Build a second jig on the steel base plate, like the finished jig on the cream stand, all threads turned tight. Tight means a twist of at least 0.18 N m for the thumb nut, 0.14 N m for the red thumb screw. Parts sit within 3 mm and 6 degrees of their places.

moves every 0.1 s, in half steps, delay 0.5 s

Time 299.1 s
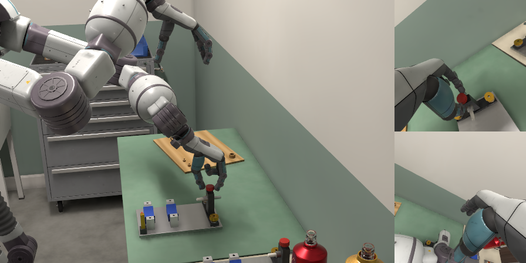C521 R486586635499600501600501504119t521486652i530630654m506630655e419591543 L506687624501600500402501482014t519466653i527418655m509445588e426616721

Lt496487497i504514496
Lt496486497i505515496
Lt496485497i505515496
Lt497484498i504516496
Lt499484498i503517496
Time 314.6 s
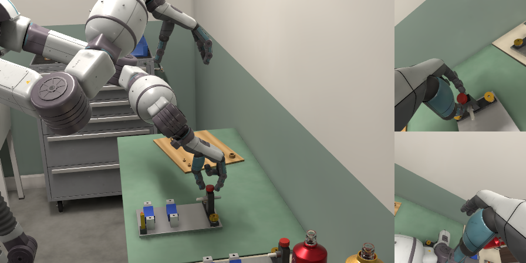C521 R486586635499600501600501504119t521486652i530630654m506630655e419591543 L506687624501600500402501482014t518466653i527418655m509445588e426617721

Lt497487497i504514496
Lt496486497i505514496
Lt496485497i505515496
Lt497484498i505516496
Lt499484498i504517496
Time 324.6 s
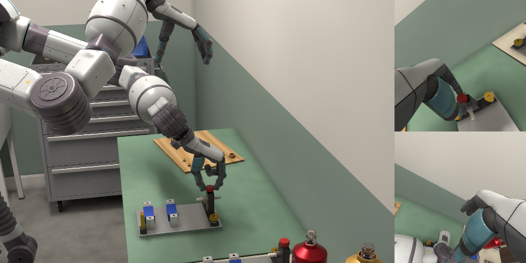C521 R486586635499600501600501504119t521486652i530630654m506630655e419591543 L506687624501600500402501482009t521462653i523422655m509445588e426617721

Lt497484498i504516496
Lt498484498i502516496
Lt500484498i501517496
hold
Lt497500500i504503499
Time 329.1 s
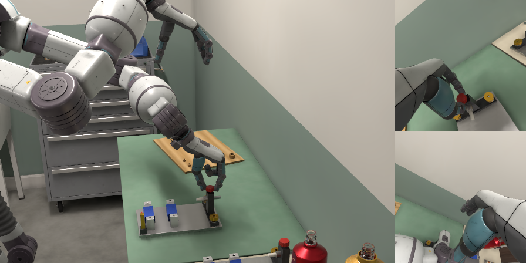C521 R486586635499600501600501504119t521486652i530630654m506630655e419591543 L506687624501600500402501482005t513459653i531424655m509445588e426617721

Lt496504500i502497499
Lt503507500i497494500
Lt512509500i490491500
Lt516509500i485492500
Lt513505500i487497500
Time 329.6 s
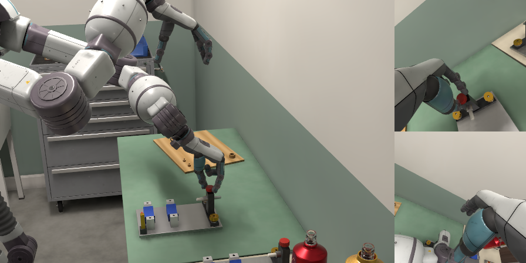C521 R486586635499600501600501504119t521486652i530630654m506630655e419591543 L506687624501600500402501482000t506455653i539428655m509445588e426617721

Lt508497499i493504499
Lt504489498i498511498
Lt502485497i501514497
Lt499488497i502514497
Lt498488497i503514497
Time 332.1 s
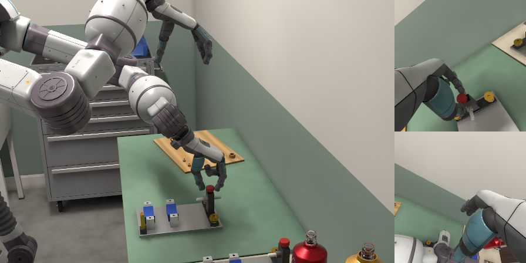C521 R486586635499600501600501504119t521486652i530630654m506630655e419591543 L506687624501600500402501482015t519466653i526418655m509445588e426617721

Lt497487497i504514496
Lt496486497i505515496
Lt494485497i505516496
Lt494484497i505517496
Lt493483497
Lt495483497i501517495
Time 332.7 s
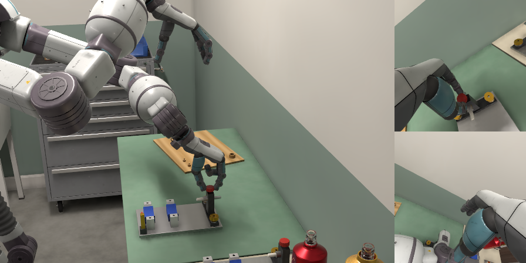C521 R486586635499600501600501504119t521486652i530630654m506630655e419591543 L506687624501600500402501482008t521462653i526422655m509445588e426617721

Lt498487498i499512497
Lt496492498i501506498
Lt490498499i503499500
Lt488500498i504497500
Lt494503498i501494500
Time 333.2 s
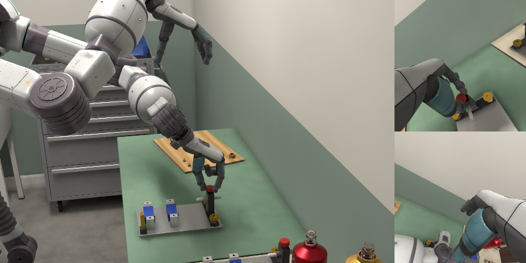C521 R486586634499600501600501504119t521486652i530630654m506630655e419591543 L506687622501600500402501482001t515458654i536429655m509445588e426617720

Lt505508499i494491500
Lt513510500i487491500
Lt515508500i485493500
Lt498499500i501501500
Lt503500500i497499500m500501504
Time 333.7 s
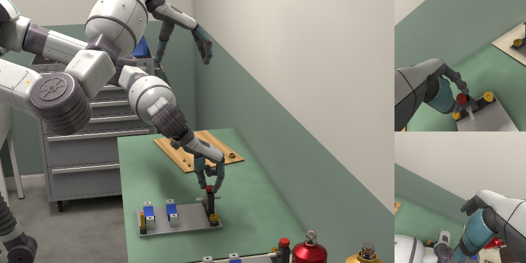C521 R486586635499600501600501504119t521486652i530630654m506630655e419591543 L506687624501600500402501482001t504457653i541427655m509445588e426617721

Lt504501500i496498500m500501505
Lt508500500i493499500
Lt504503500i496497500
Li498498500
hold
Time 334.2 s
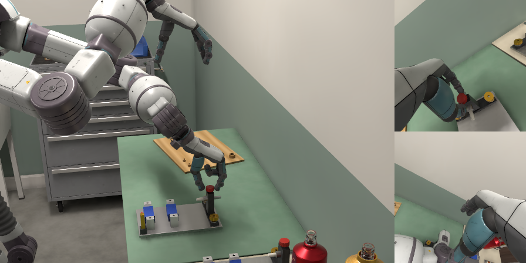C521 R486586635499600501600501504119t521486652i530630654m506630655e419591543 L506687624501600500402501482012t514465653i531420655m509445589e426617721

hold
hold
Lt500498500i500503500
Lt500495500i500505500
Li500505500
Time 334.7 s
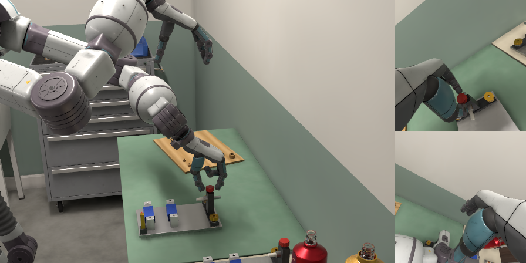C521 R486586635499600501600501504119t521486652i530630654m506630655e419591543 L506687624501600500402501482017t521468653i523416655m509446592e426617721

Lt500496500i501506500
Lt500497500i500501500
Lt500500501
Lt501493498i502510497m500500499
Lt502480494i504523493m500500497
Lt503469488i506533487m500501496
Lt503469488i505533486m500500496
Lt503469488i506533486m500500496
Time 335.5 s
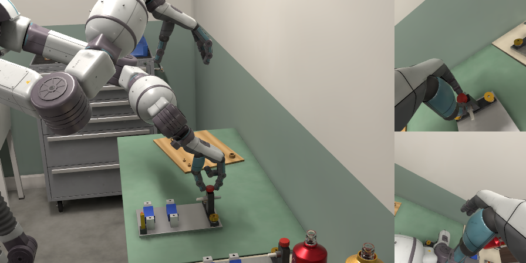C521 R486586635499600501600501504119t521486652i530630654m506630655e419591543 L506687624501600500402501482008t522462653i524421655m509446592e426617721

Lm500500496
Lm500500496
Lt503469488m500500496
hold
L500500498500502502500t504469488m500500496
L500500498500510502500
L498500498500518500500
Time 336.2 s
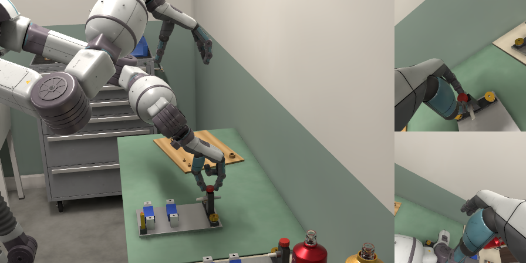C521 R486586635499600501600501504119t521486652i530630654m506630655e419591543 L506687624501600500402501482006t522461653i526423655m509446585e426617721

L500500498500522500500t504469488m500498499
L500500498500526500500
L500500498498528500500
L500500496498526500500
L498500496498518502500
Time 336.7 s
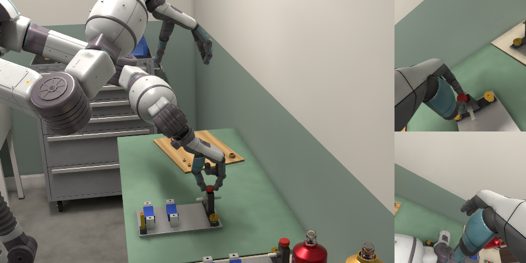C521 R486586635499600501600501504119t521486652i530630654m506630655e419591543 L506687624500600500401500485006t522461653i525423655m509446580e426617722

L498500496498510502500
L499500494500508500500e501492506
L499500494500510500500t498469488m500500499
L498500496498510500500
L500500498500498500500
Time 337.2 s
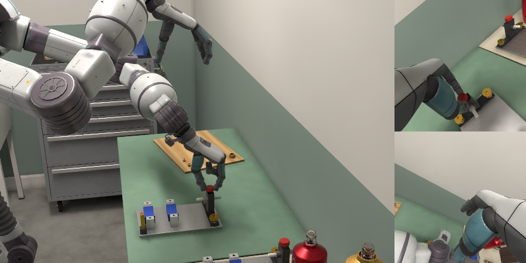C521 R486586635499600501600501504119t521486652i530630654m506630655e419591543 L507687624501600500400501508007t526461653i524423655m509444579e425616728

hold
hold
hold
hold
L500500498500510500500
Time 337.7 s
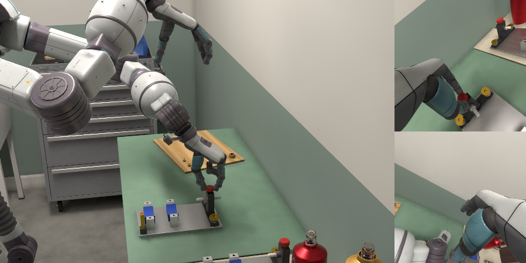C521 R486586635499600501600501504119t521486652i530630654m506630655e419591543 L507687624501600500401501514007t526461653i524423655m509444578e426615729

L500500498500520500500t497469488
L500500498500522500500
L500500498498522500500
L500500498498516500500
L500500500500492500500
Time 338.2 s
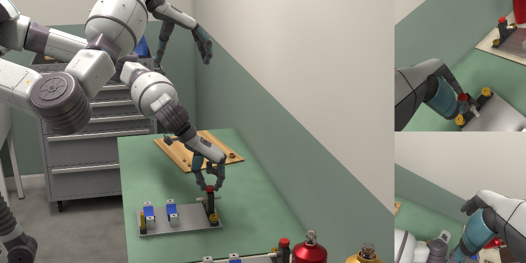C521 R486586635499600501600501504119t521486652i530630654m506630655e419591543 L507687624501600501401501514007t526461653i524423655m509444578e426615729

hold
Lt494469488
hold
hold
Lt497484495i502518494
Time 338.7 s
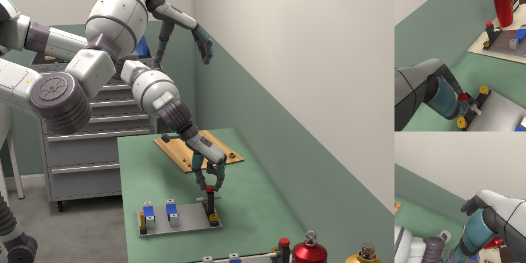C521 R486586635499600501600501504119t521486652i530630654m506630655e419591543 L507687624501600501403501524007t527461653i524423655m509444578e425614731

Lt501500500i500501500
Lt500501500i500499500
hold
Lt499500500i501500500
Li501500500
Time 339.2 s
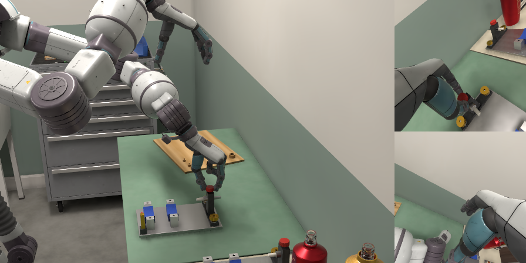C521 R486586635499600501600501504119t521486652i530630654m506630655e419591543 L507687624501600501402501522008t526461653i524423655m509444578e425615731

Lt499505500i500496500m500500501
Lt497507499i499493499m500501506
Lt496507500m500501507
L500500500t497503500i499497500m500500507
Lt498500500m499500507
Lm499500507
Lt499499500m500501505
Lm500500502
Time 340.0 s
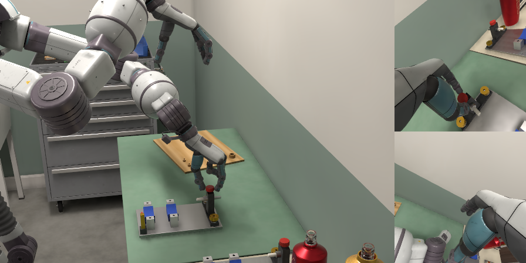C521 R486586635499600501600501504119t521486652i530630654m506630655e419591543 L507687624501600501403501522018t525469653i524415655m509445582e425615731

Lm500500501
L500496500m500500501
L500488500
L500482500
L500482500
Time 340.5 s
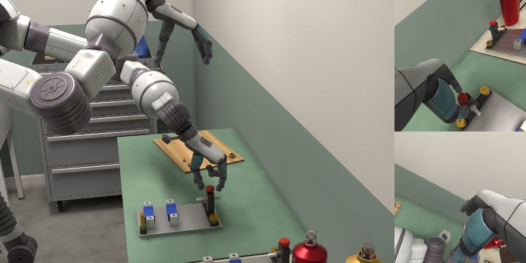C521 R486586635499600501600501504119t521486652i530630654m506630655e419591543 L507687624501600501403501522020t522470653i523414655m509446592e425615731

L500488500
hold
hold
hold
Lt499501500i500498500m500500501
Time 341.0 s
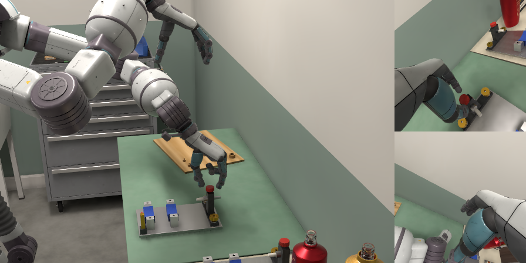C521 R486586635499600501600501504119t521486652i530630654m506630655e419591543 L507684624501600501403501522019t522470653i523414655m509446593e426613731

Lt499510502i501489502m499498514
Lt499526502i501474502m498487538
Lt500535500i506465500m498452556
Lt501529498i509471497m500430545
Lt501521496i508483496m502439521
Li505493498m503471502
Lm502489499
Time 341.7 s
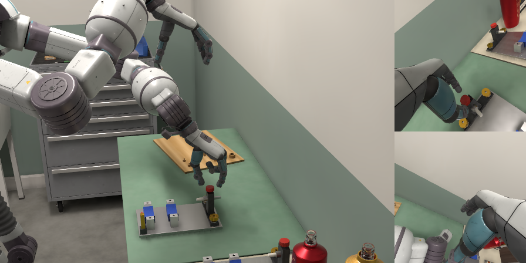C521 R486586635499600501600501504119t521486652i530630654m506630655e419591543 L507684624501600501403501522029t521475654i523406656m508446602e426613731

Lt500502500
L500498496t500491502i501501500m500504501
L501496486t500487502i500505500m500510500
L502498478500494500500t500485501i500508500m500512500e507494475
L501506474500480500500t500489500i500505499m500511500
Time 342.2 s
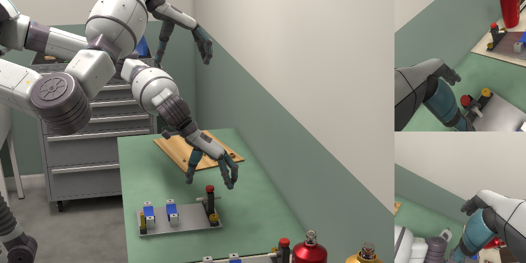C521 R486586635499600501600501504119t521486652i530630654m506630655e419591543 L507684624501600501403501522118t522513652i533374655m509374654e426613731

L503512474500470500500t500490500m500510500
L503516474502466500500t500490500i501504499m500511500
L502516476502466500500t500489500i500507499m500511500
L500518476500464498500t500490500i500509499m500511500
L500520478500464498500t500491500i500510500m500511500e496512437
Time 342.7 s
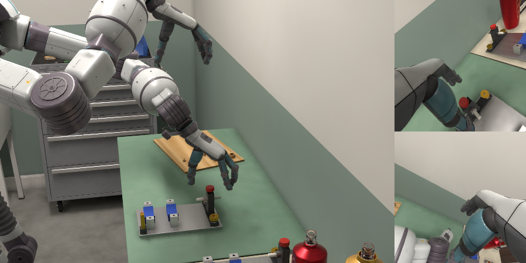C521 R486586635499600501600501504119t521486652i530630654m506630655e419591543 L507683621501600501402501519097t522499654i533382657m509382654e427613726

L500520478500464500500t500491500i500510500m500511500e495508435
L502520478502464500500t500492500i500511500m500505500e493508433
L500522480502466500500t500494500i500511500m500505500e489512431
L500524482502468498500t500498500i500506500m500504500e487512432
L502522484500472498500t500498500i500505500m500503500e486508440
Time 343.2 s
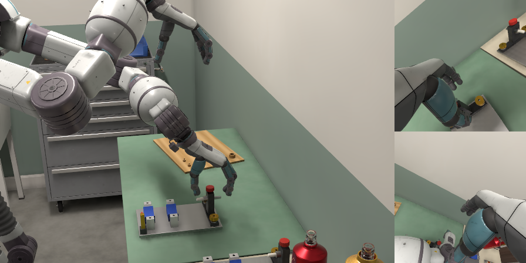C521 R486586635499600501600501504119t521486652i530630654m506630655e419591543 L508688614500600501401500486068t522484653i533392654m509399655e426618710

L499526488500480500500i500501500
L500526496502490500500t500490498i500506499m500505499
L502522498t500499500i500502500m500501500
L502514500500500498500m500499500
L500508500
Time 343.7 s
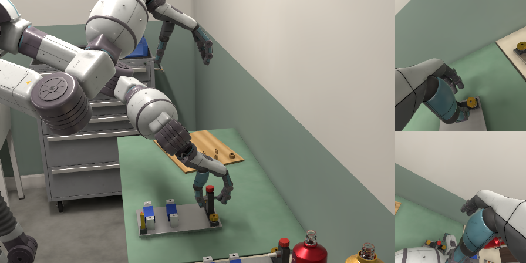C521 R486586635499600501600501504119t521486652i530630654m506630655e419591543 L508693609500600501411500455047t522475654i533407655m509410654e423620692

hold
hold
hold
L500512498
L502522498
